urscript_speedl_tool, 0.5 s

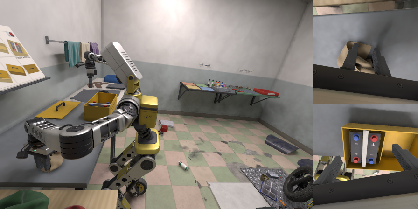R -472 308 1085, 0 100 0, -39 0 92, 108. L -449 558 513, 0 100 -1, -98 0 20, 31. Base. Camera 1400, 5 35 94, 99 -13 0

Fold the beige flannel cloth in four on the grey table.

speedl(in_tool([0.000, 0.000, 0.000, 0.00, 0.00, 0.00]), a=5) # right
rq_move(5) # right
speedl(in_tool([-0.003, -0.002, 0.024, 0.00, 0.00, 0.00]), a=5) # left
rq_move(189) # left
set_base([0.000, 0.000, 0.000])
